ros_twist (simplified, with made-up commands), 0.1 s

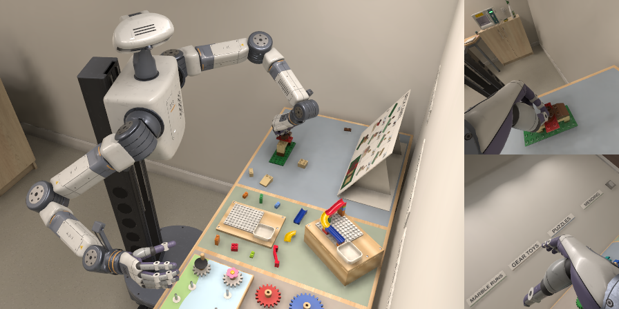R 251 -557 327, 93 35 9, 29 -87 39, 96, tips 15 -12 123, 21 106 124, 4 106 125, -13 107 122, -28 104 102. L 488 262 106, 11 32 -94, 97 -25 3, 0, tips 18 -42 122, 17 -51 124, 6 -44 69, -10 -40 61, -21 -40 55. Base. Camera 529 -1186 1206, -14 75 -64, 99 15 -4

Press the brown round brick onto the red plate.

right_twist: {linear: {x: 0.000, y: 0.000, z: 0.000}, angular: {x: 0.00, y: 0.00, z: 0.00}}
right_gripper: {position: 0.096}
right_thumb: {thumb_x: 0.000, thumb_y: 0.000, thumb_z: 0.000}
right_index: {index_x: 0.000, index_y: 0.000, index_z: 0.000}
right_middle: {middle_x: 0.000, middle_y: 0.000, middle_z: 0.000}
right_ring: {ring_x: 0.000, ring_y: 0.000, ring_z: 0.000}
right_little: {little_x: 0.000, little_y: 0.000, little_z: 0.000}
left_twist: {linear: {x: -0.002, y: 0.000, z: 0.018}, angular: {x: 0.00, y: 0.00, z: 0.00}}
left_gripper: {position: 0.000}
left_thumb: {thumb_x: 0.000, thumb_y: 0.000, thumb_z: 0.000}
left_index: {index_x: 0.004, index_y: -0.009, index_z: 0.009}
left_middle: {middle_x: 0.000, middle_y: -0.001, middle_z: -0.016}
left_ring: {ring_x: 0.000, ring_y: -0.001, ring_z: -0.015}
left_little: {little_x: -0.005, little_y: 0.002, little_z: -0.012}
cmd_vel: {linear: {x: 0.000, y: 0.000}, angular: {z: 0.00}}
